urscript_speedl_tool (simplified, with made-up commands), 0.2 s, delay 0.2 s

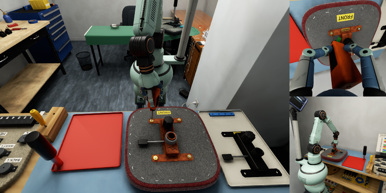R 44 452 460, 21 97 -15, 81 -26 -53, 39, tips 0 -24 145, 23 12 145, -29 16 146. Base. Camera 679, 1 68 73, 100 -1 0

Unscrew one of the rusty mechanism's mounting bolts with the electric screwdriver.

speedl(in_tool([0.004, -0.003, 0.014, 0.00, 0.00, 0.00]), a=5)
rq_move(213)
set_thumb([0.000, 0.000, 0.000])
set_index([0.000, 0.000, 0.000])
set_middle([0.000, 0.000, 0.000])
set_base([0.000, 0.000, 0.00])
